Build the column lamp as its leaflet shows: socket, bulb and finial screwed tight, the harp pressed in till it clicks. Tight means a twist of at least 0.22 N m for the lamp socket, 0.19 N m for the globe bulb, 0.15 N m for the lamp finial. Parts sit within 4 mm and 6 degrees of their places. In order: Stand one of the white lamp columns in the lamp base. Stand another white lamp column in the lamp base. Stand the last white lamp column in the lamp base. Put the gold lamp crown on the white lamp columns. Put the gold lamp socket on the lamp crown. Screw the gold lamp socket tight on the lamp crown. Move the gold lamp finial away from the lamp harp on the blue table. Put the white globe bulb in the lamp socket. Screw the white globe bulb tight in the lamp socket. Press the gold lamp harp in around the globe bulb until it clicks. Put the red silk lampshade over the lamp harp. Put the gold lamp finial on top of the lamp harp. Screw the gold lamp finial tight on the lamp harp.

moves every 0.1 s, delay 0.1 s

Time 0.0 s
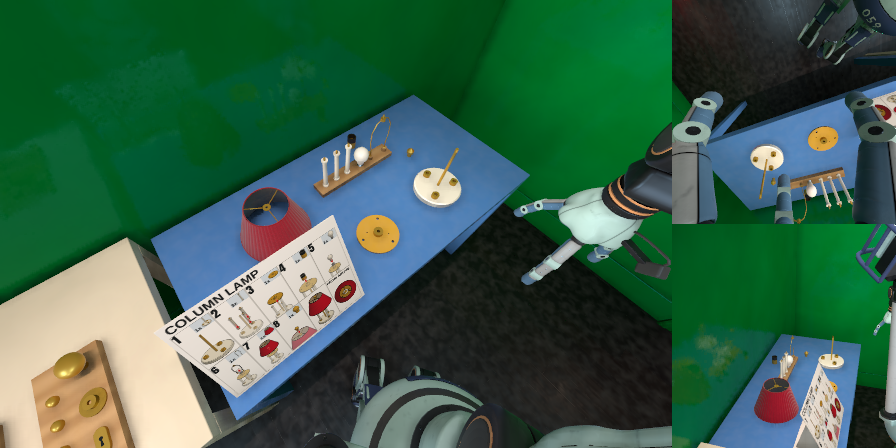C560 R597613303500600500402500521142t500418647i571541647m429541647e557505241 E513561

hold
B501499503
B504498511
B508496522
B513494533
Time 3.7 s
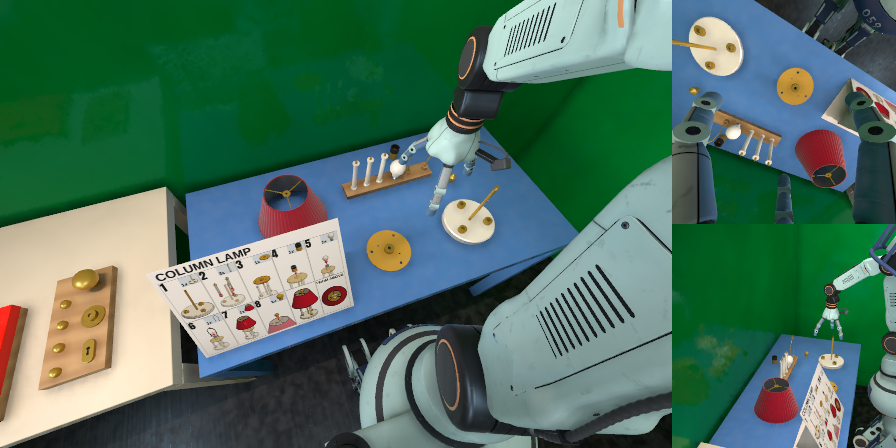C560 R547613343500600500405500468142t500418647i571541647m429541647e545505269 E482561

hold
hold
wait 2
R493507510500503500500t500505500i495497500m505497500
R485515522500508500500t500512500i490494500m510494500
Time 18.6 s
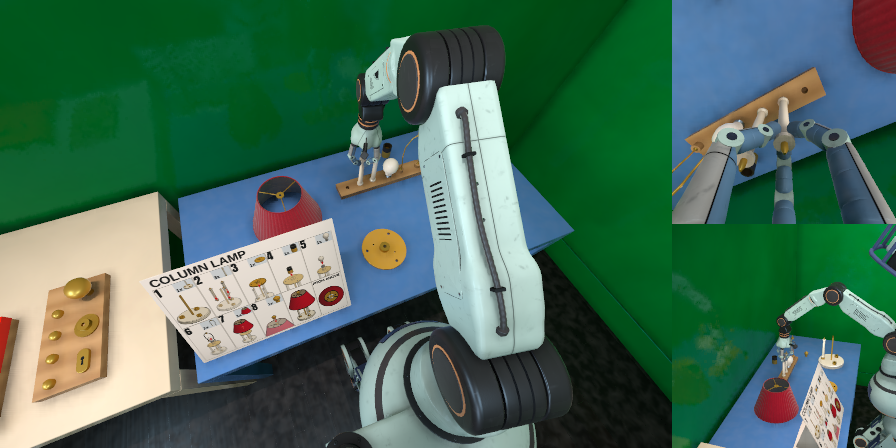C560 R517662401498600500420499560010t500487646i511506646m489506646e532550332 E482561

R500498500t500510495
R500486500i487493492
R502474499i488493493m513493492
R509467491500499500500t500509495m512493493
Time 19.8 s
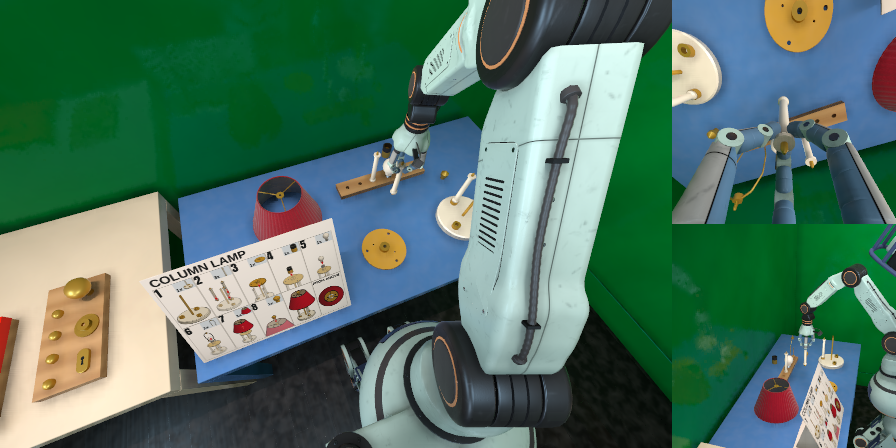C560 R549646376498600501411498545010t500487646i511506646m489506646e548524311 E482561

R552496472499491499500t500510495
R553496474500491499500
R554495476500491499500
R556495478499492499500t500509495i488493493m513493492
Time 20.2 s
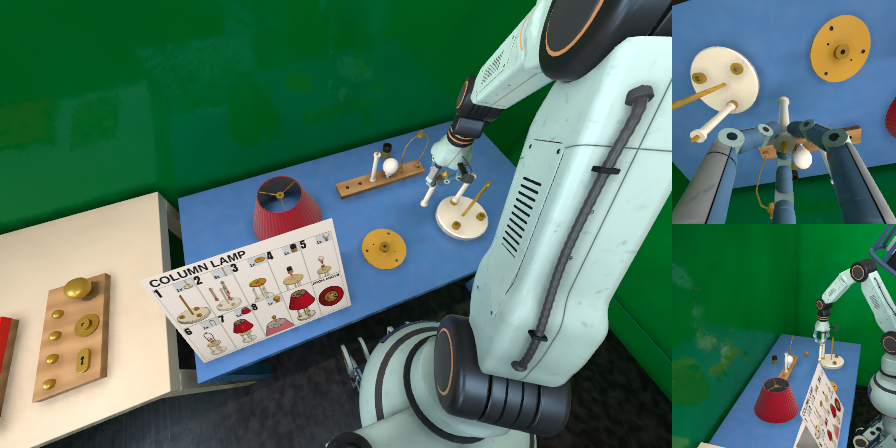C560 R572644365499600501405498533010t500487646i511506646m489506646e557520305 E482561

R554499481499494499500
R543511486500496499500m513493493
R529522491500497499500t500510495m513493492
R515525496t500511495i486493492m514492492
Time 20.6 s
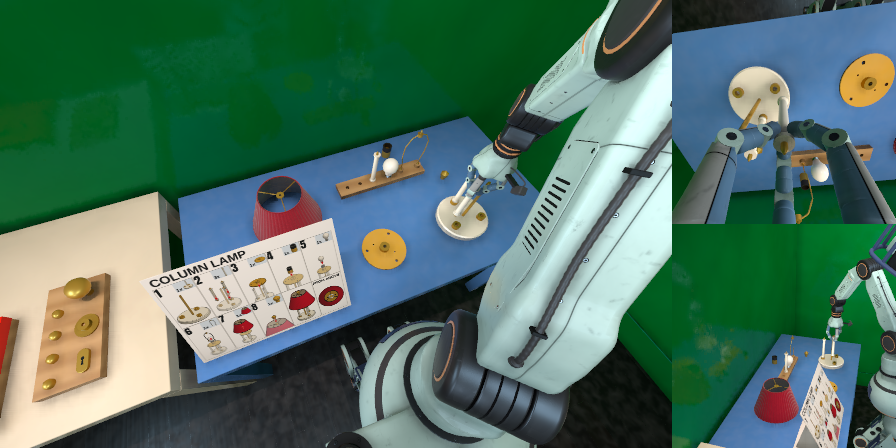C560 R592646358499600501403499525010t500487646i511506646m489506646e566522306 E482561

R505521499m514492491
R500512500
hold
hold
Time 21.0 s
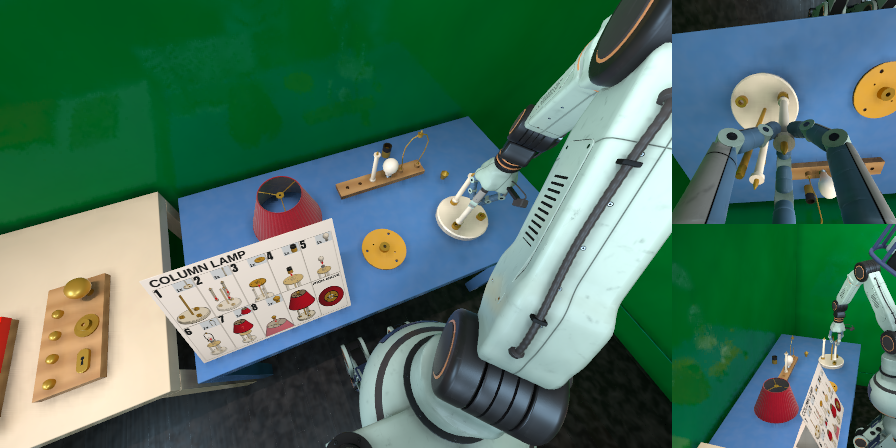C560 R595654357499600500403499524010t500487646i511506646m489506646e568525309 E482561

R500500500t500510495i487493493m513492492
hold
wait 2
R501501500t500509495i488494493m513493493
R502503501499500501500
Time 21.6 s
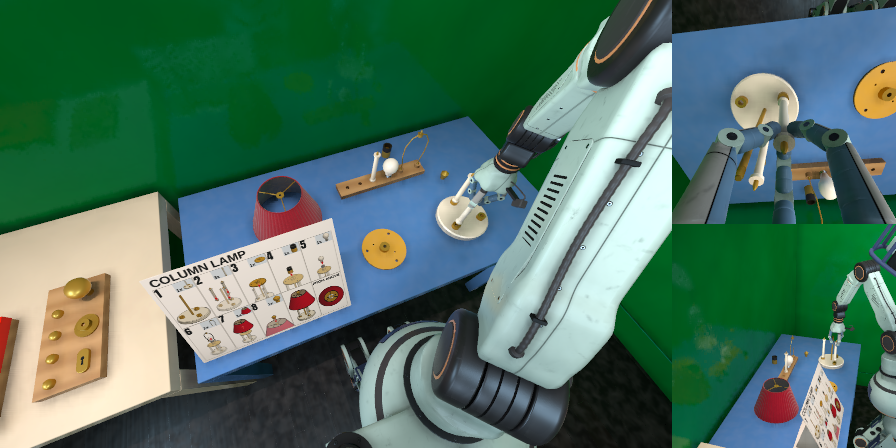C560 R595654357500600500403500524010t500487646i511506646m489506646e568525309 E482561

R502504501
R501505500i488493493
R500506499t500510495i487493492m514492492
R499506499m514492491
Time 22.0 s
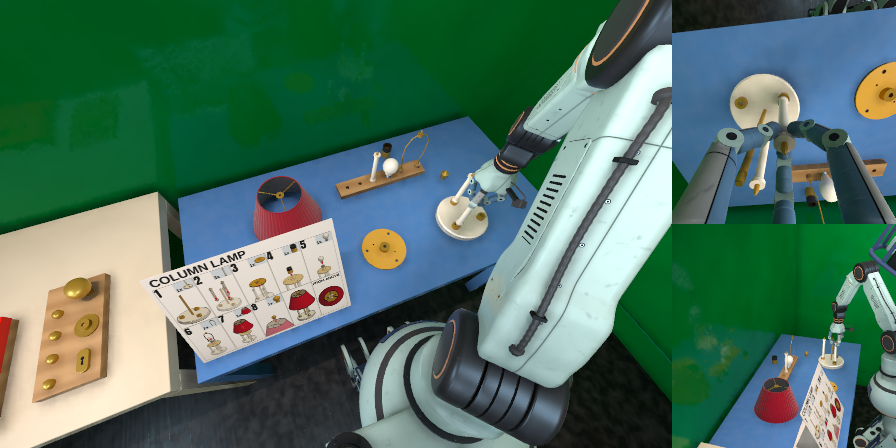C560 R596656357499600500403499524010t500487646i511506646m489507646e569526310 E482561

R500499500t500511495i486492492m515491491
R500499500
hold
hold
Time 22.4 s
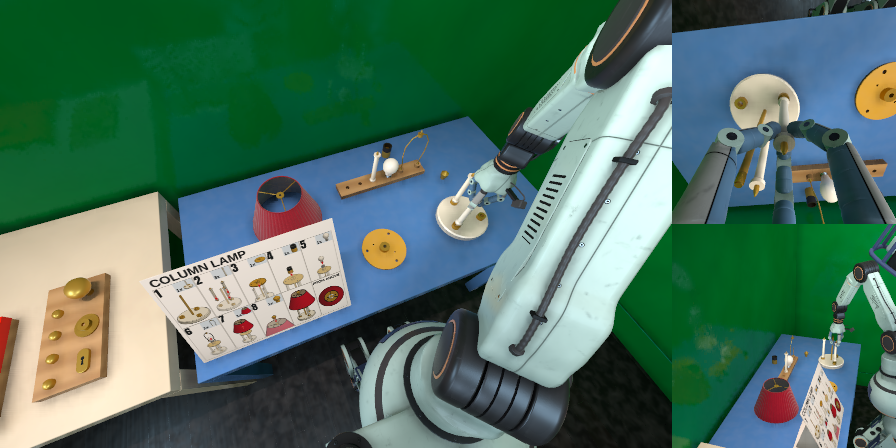C560 R596656357499600499403499524010t500487646i511506646m489506646e569526310 E482561

hold
hold
R500497500
R500494500t500510495i487493492m514492492
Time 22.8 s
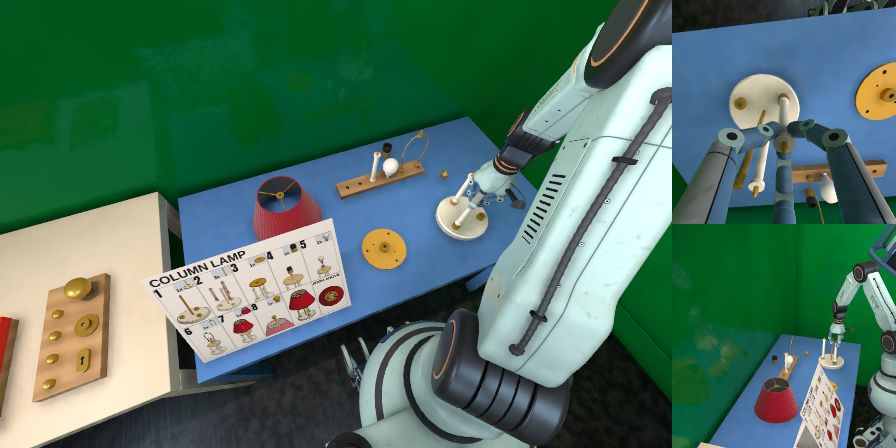C560 R595655357499600499403499524010t500487646i511506646m489506646e568526310 E482561

hold
hold
hold
R500499500
hold
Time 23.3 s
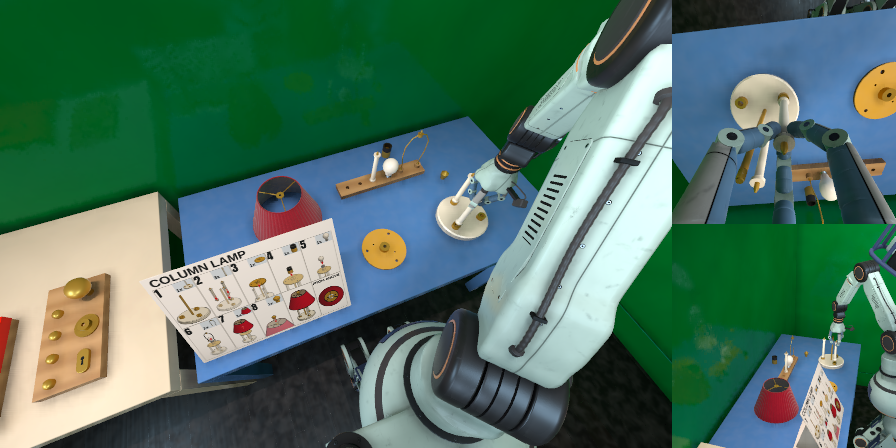C560 R595654357499600499403499524010t500487646i511506646m489507646e568525309 E482561

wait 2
R500501500
R500502500
R500503500501500500500
R500505500
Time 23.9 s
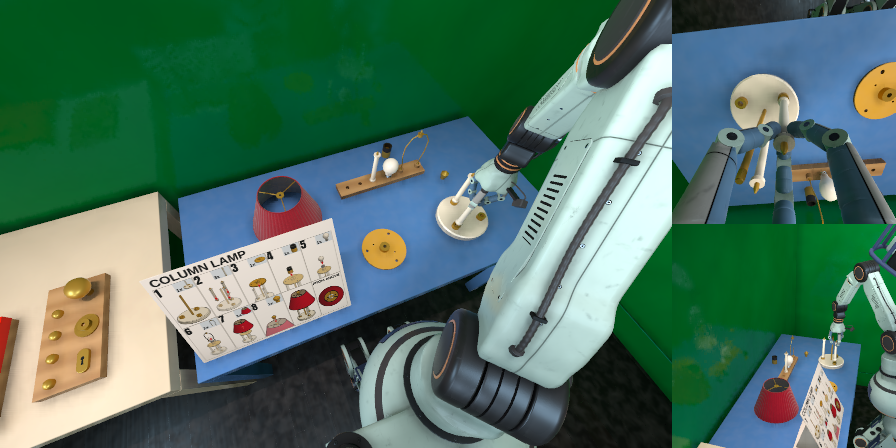C560 R596655357499600500403499524010t500487646i511506646m489507646e568526310 E482561

R500506499
R500506500i487494493
R500505500
R500505500
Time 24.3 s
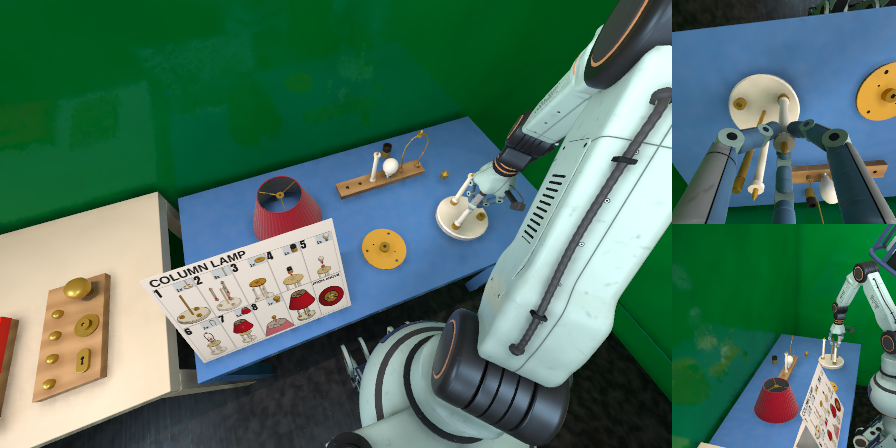C560 R596657357499600500403499524010t500487646i511507646m489507646e569527311 E482561

R500505500
R500504500
R500500500
hold
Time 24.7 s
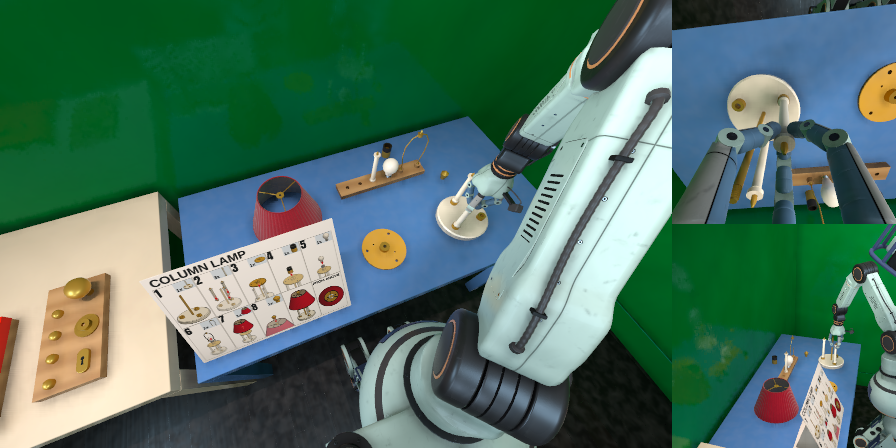C560 R596658357499600500403499524010t500488646i511507646m489507646e569527312 E482561

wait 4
Rt500509495i488494493m513493492
Rt500504498i494497497m506496497
Rt500499500i501500500m499500500
R500499500t500498500i502501500m498501500
Rt500496500i503502500m497502500
R500499500t500489500i510506500m491506500
Rt500489500m491505500
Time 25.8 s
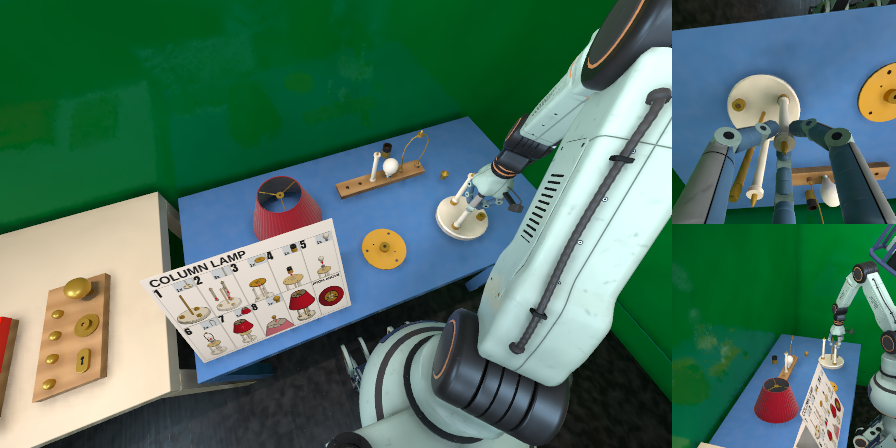C560 R596658357499600500403499524020t500481646i515509646m484509646e569527311 E482561

hold
hold
R500486501
R500471501
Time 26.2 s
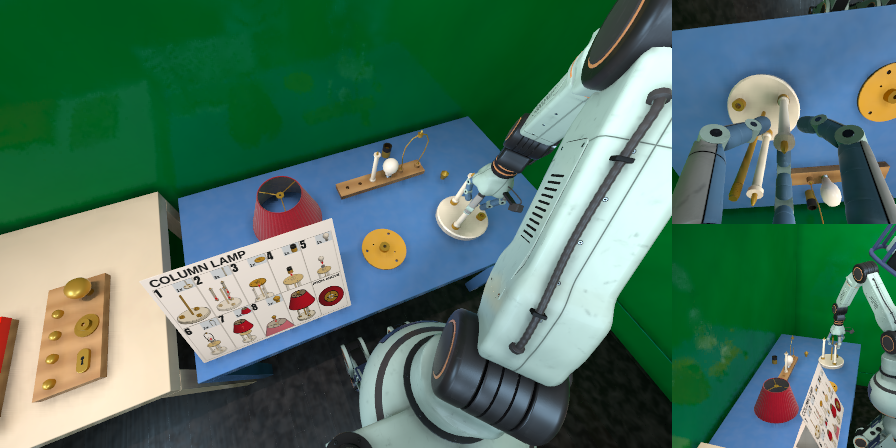C560 R595656357499600500403499524036t500474646i522513646m478513646e569526310 E482561

R497458502
R490455507
R475472520
R459492532
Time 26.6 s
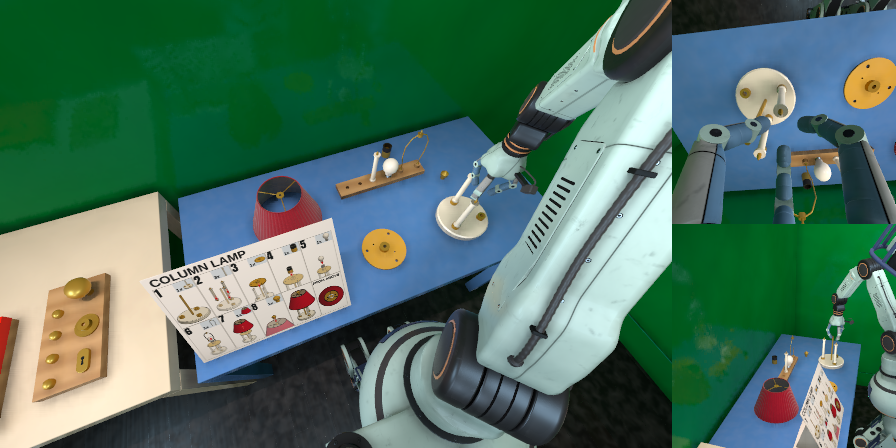C560 R590640361499600501403499524036t500474646i523513646m477513646e562519304 E482561

R452505537
R450507538
R451508537500500500500
R452508537
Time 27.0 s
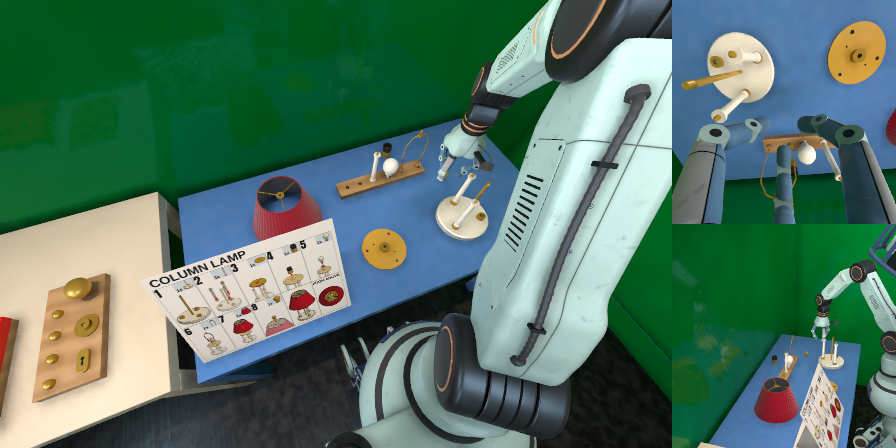C560 R569642377500600500403500524036t500474646i523513646m477513646e555525312 E482561

R451508538
R451508538
R452508536
R452508536
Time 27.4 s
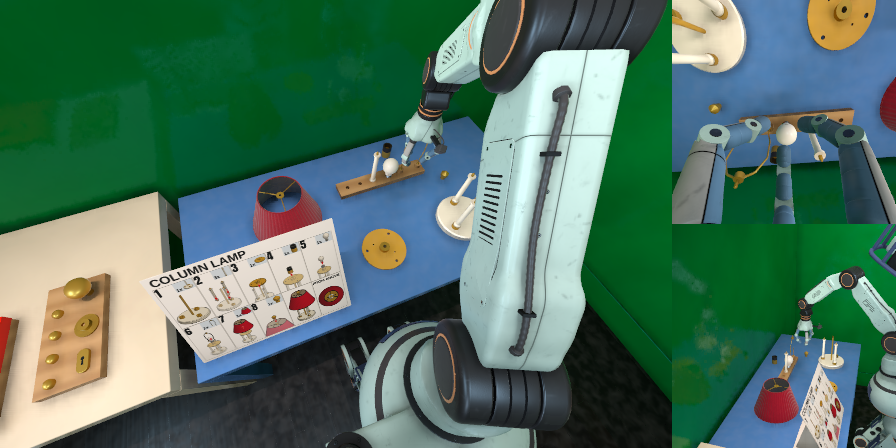C560 R547645392500600499403500524036t500474646i523513646m477513646e546534322 E482561

R457507533
R463508529
R474511520
R484513512
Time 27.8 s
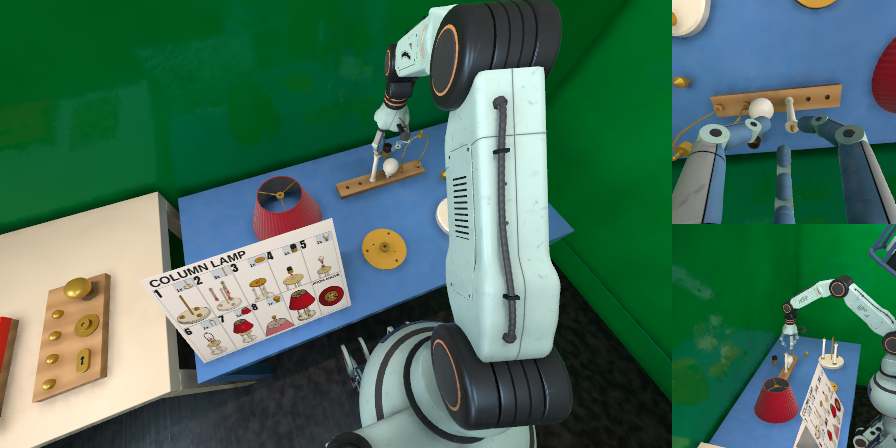C560 R531649404500600499403500524036t500474646i523513646m477513646e539545329 E482561

R493508506
hold
hold
hold
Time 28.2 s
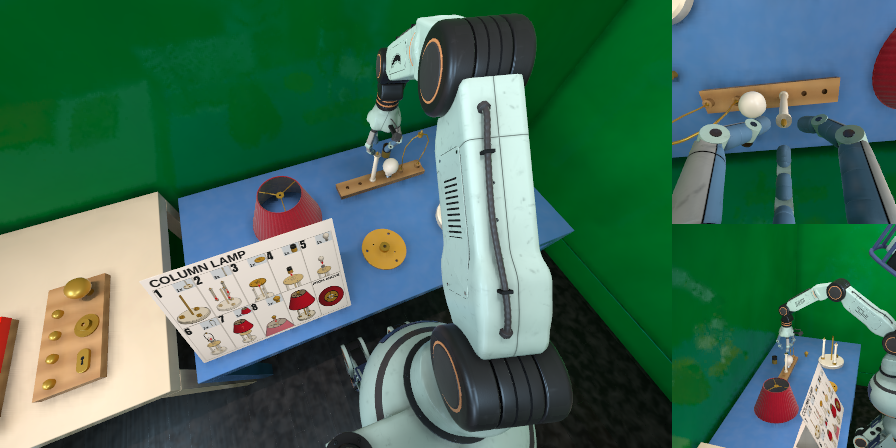C560 R529651406499600500403499524036t500474646i523513646m477513646e538547331 E482561

hold
R500512500
R499524500
R499528500
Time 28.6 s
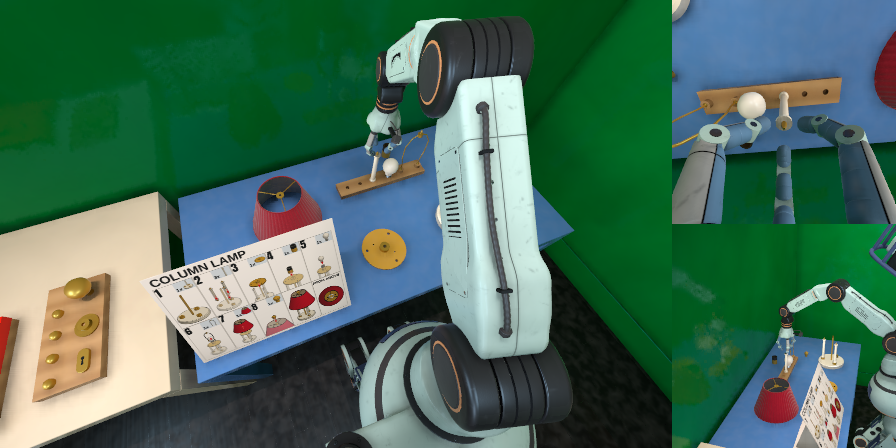C560 R529656406499600500403499524036t500474646i523513646m477513646e538549332 E482561

R499524500
R500513500
R500504500
hold
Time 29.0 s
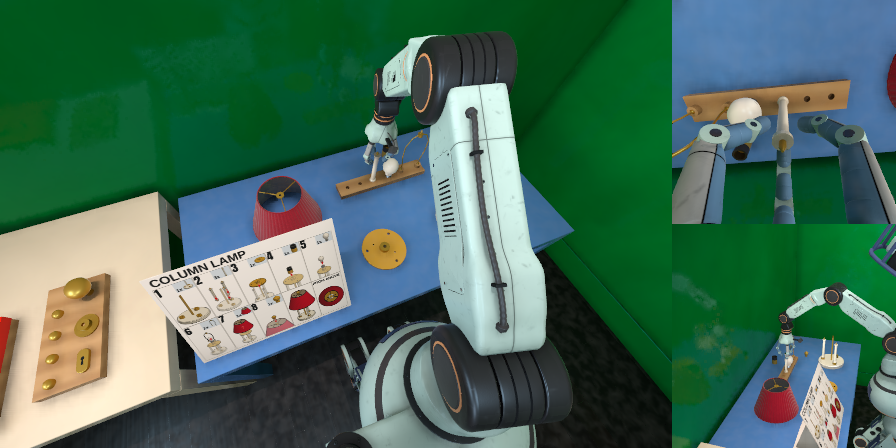C560 R529662406499600500403499524036t500474646i523513646m477513646e538553334 E482561

hold
Rt500511500i491494500m510495500
hold
Rt500511500i490494500m510494500
Rt500502499i496498498m504498498
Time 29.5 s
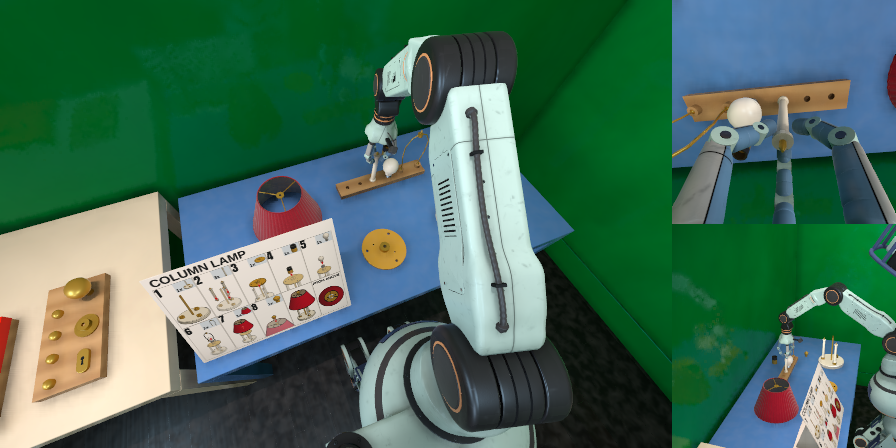C560 R529662406499600500403499524016t500484646i514508646m486508647e538552334 E482561

Rt500507497i490495495m510494495
Rt500502499i497498498m504498498
Rt500508497i490495495m510494495
Rt500513494i483491491m517490490
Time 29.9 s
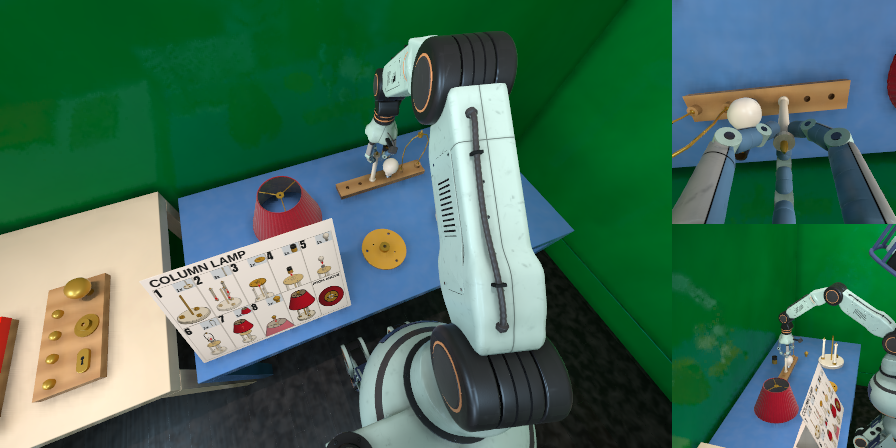C560 R529662406499600500403499524011t500486646i512507645m489507645e538552334 E482561

Rt500515493i481490489m519489489
Rt500514493
hold
Rm518490488
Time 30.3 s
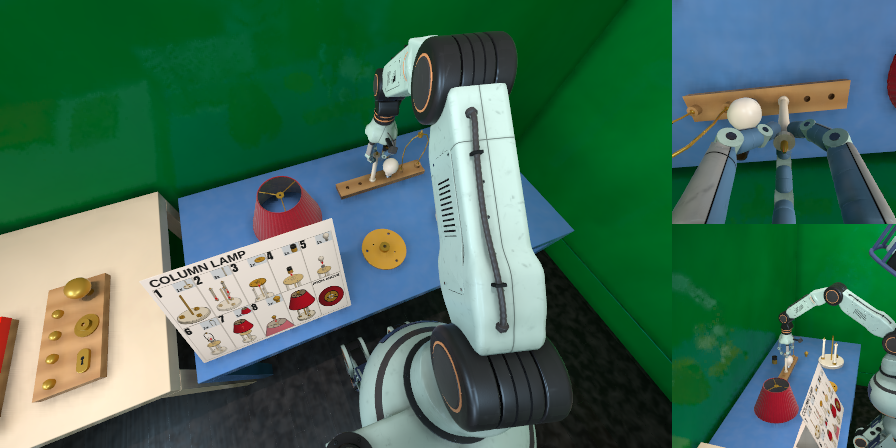C560 R529662406499600500403499524009t500487646i511506645m489506646e538552334 E482561

Rt500513493i483490489
R500492500
R501478500m517491489
R503462499
R507450498
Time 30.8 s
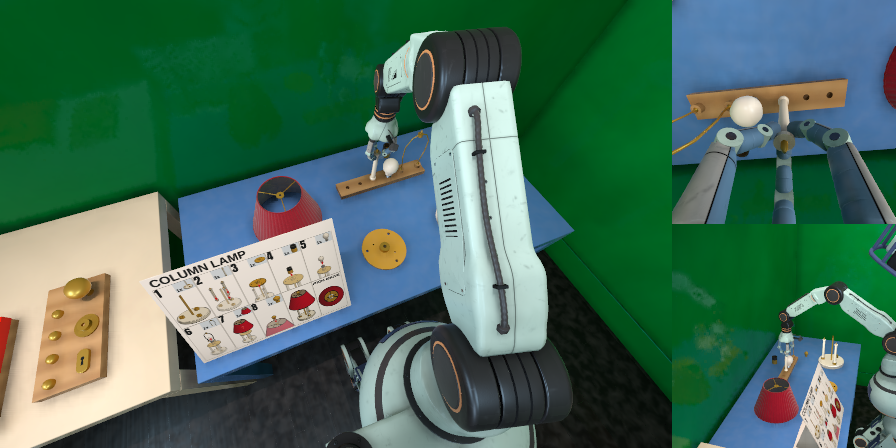C560 R529656406499600500403499524009t500487646i511506645m490506646e538548331 E482561

R518447495
R533453490
R545463486
R553472483
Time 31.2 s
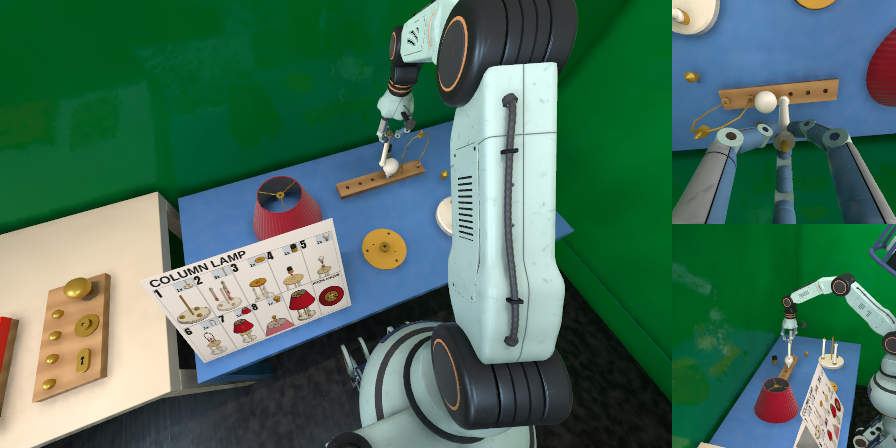C560 R540635403499600501403499524009t500487646i511506645m490506646e545535323 E482561

R557476481
R558478480
R559478479
R557479478
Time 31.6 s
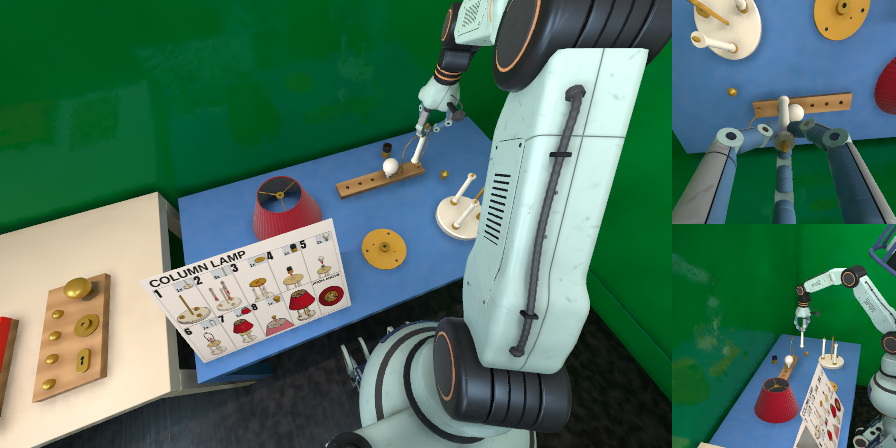C560 R564625395499600501403499524009t500487646i511506645m490506646e555528315 E482561

R556479478
R556481476
R557486474
R557494472
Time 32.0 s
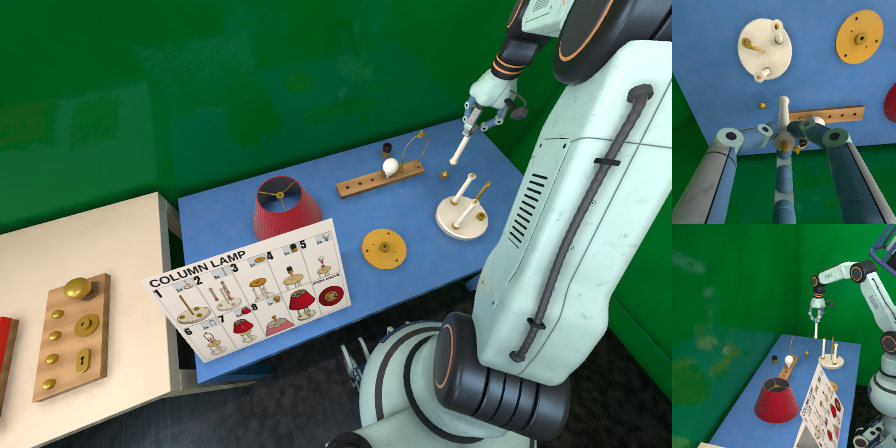C560 R589616385499600501403499524009t500487646i511506645m490506646e563523308 E482561

R553509472
R542529474
R532545476
R525553477
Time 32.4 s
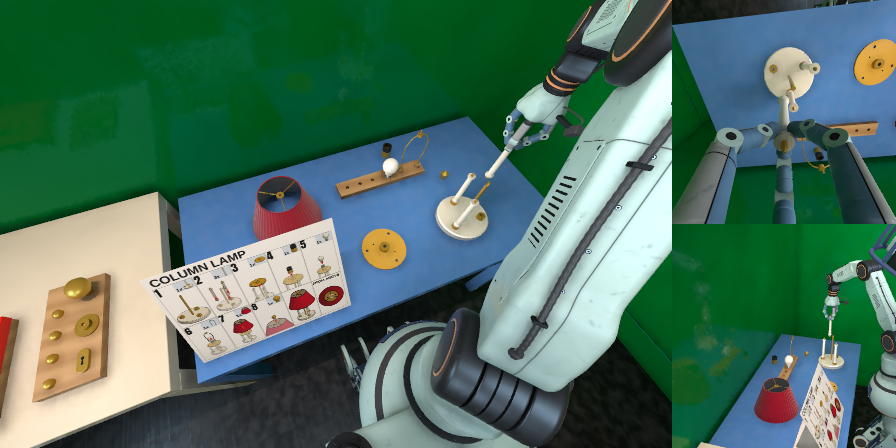C560 R610623374499600500403499524009t500487646i511506645m490506646e572525307 E482561

R519555480
R512551485
R506544491
R502532496
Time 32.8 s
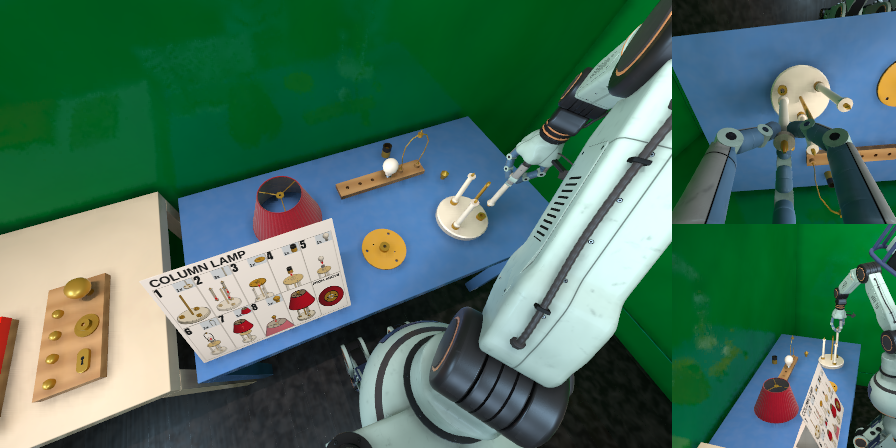C560 R618646367499600500403499524009t500487646i511506645m490506646e579531312 E482561

R500520499
R499508500
hold
hold
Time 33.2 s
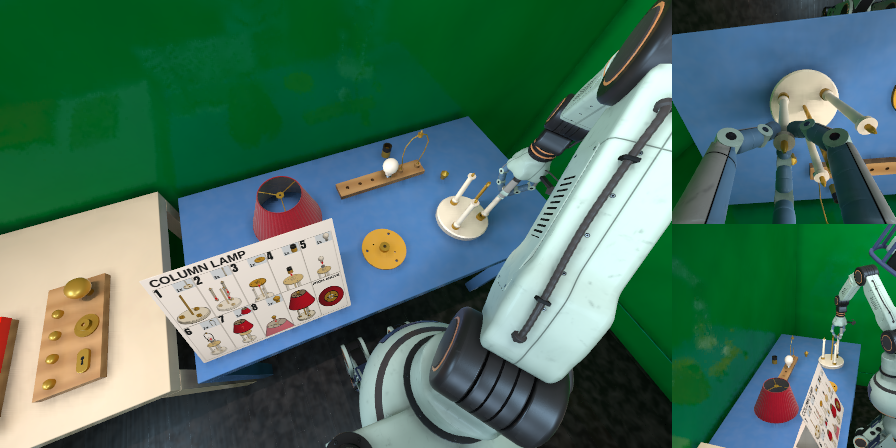C560 R618654366499600500403499524009t500487646i511506645m490506646e580534314 E482561

R500500500
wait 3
R501500500
R501502501501500501500
R501503501
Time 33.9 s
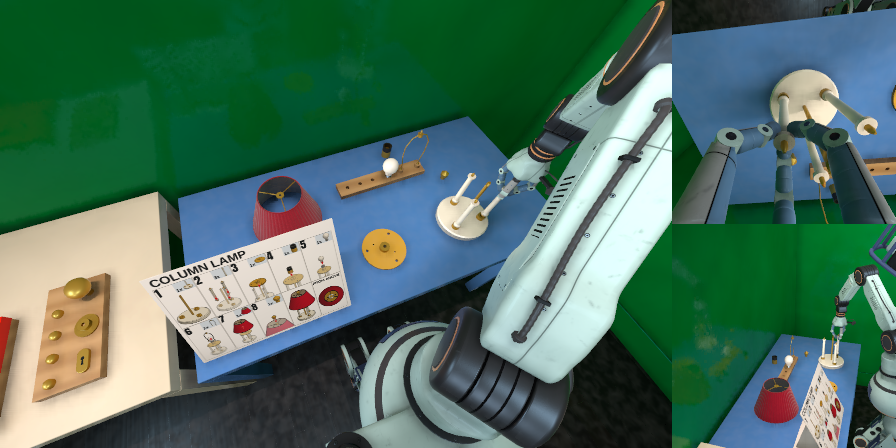C560 R618654366499600500403499524009t500487646i511506645m490506646e580534314 E482561

R501504500501500500500
R500505500
R500506500
R500506500
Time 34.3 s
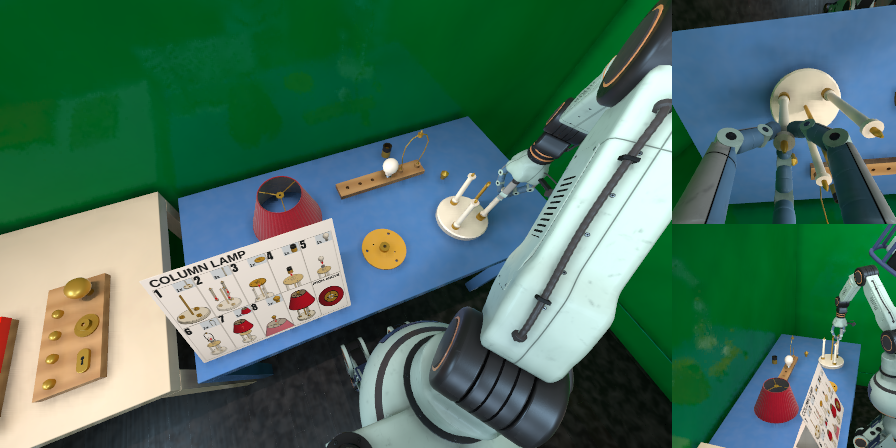C560 R618656366499600502403498524009t500487646i511506645m490506646e581535315 E482561

R500505500
R500505500
R500504500
hold
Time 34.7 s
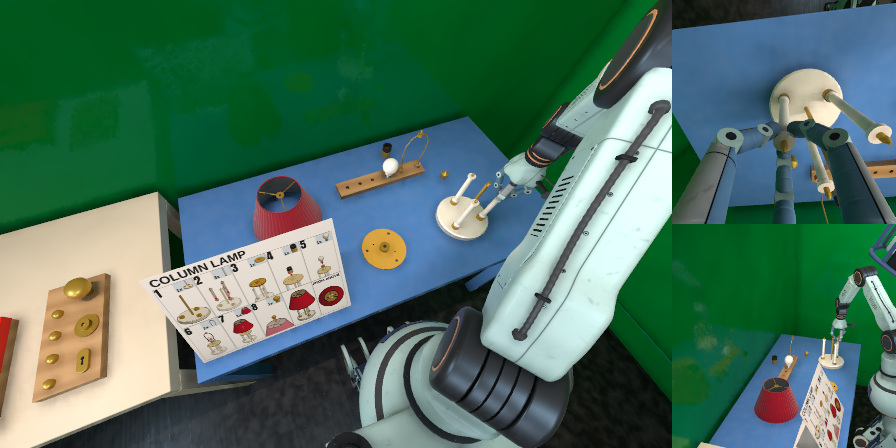C560 R618658366499600502403498524009t500487645i511506645m490506646e581536315 E482561

R500500500
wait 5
Rt500508496i489495494m511495494
Rt500501499i498499499m502499499
R500499500500499500500t500498500i501501500m499501500
Rt500496500i503502500m497502500
R500499500t500492500i507504500m492504500
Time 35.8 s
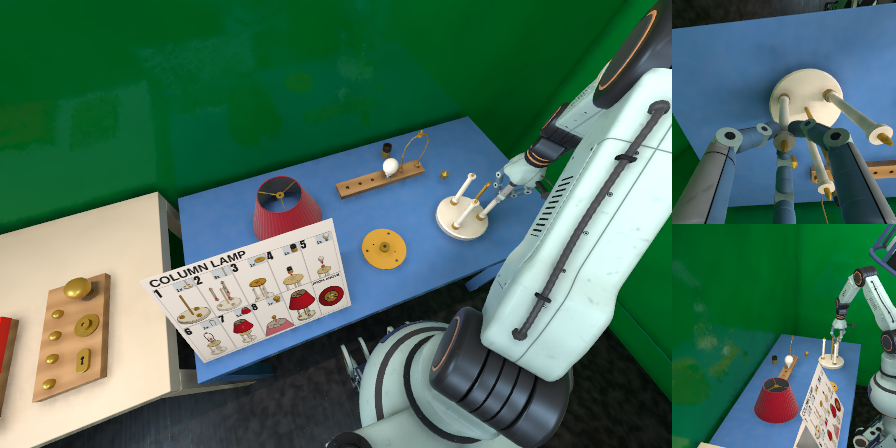C560 R618658366499600502403498523013t500485646i513507646m488507646e581536315 E482561

Rt500490500i510506500m489506500
Rt500492501i507504501m492505501
hold
R500498500t500493501i506504501m494503501
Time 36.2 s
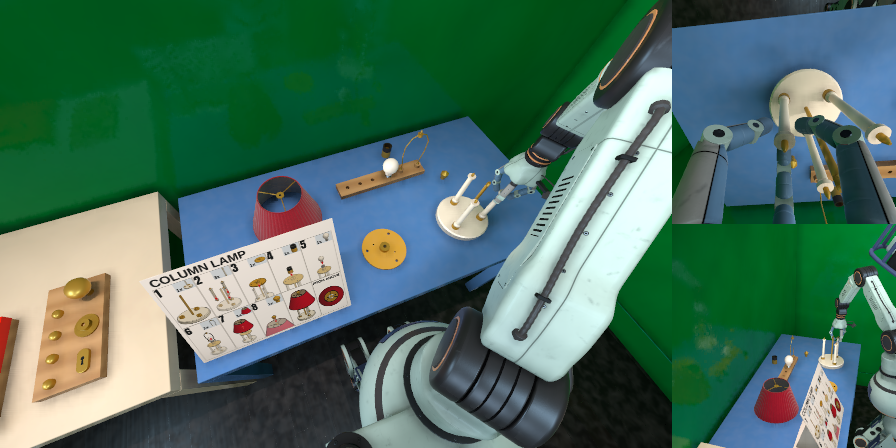C560 R618658366499600502403498523034t500475646i521512646m479513646e581536315 E482561

R500485500m495503500
R499471500t500496500
R493459498
R484455495500501500500
